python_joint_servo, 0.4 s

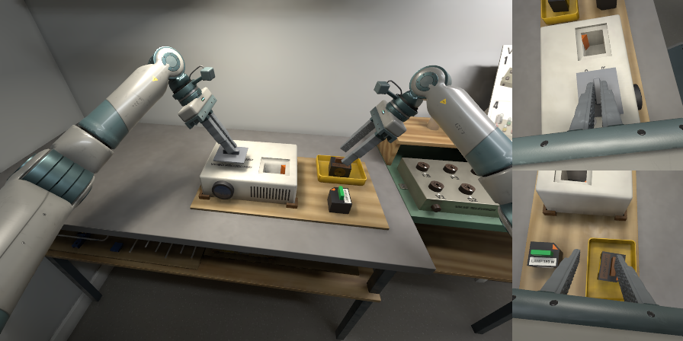R joints 62 51 -36 86 -89 96 -42, 679 -354 119, 18 49 -85, 94 -34 0, 62. L joints 79 14 -54 65 -87 97 -54, 710 -7 151, -14 -53 -84, -97 25 0, 11. Torso joints 648. Camera 142 -12 524, 77 -9 -63, -12 -99 0
right.servo_j([1.082, 0.889, -0.628, 1.504, -1.554, 1.673, -0.732])
right.gripper.move(0.062)
left.servo_j([1.383, 0.241, -0.935, 1.134, -1.516, 1.694, -0.950])
left.gripper.move(0.011)
torso.move(0.648)

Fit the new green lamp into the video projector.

right.servo_j([0.929, 1.035, -0.574, 1.881, -1.453, 1.616, -0.579])
left.servo_j([1.384, 0.240, -0.935, 1.131, -1.517, 1.694, -0.951])
left.gripper.move(0.000)
